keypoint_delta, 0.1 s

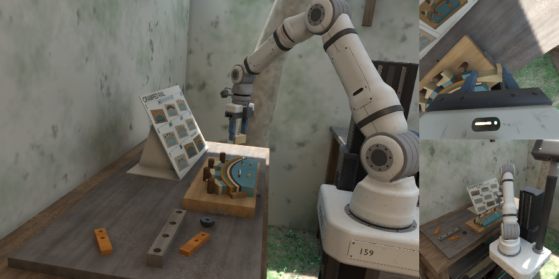R 126 311 1284, 0 100 1, 69 -1 73, 55. Base. Camera 457, 2 25 97, 100 -7 0

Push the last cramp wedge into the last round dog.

R474496460515500497482501499
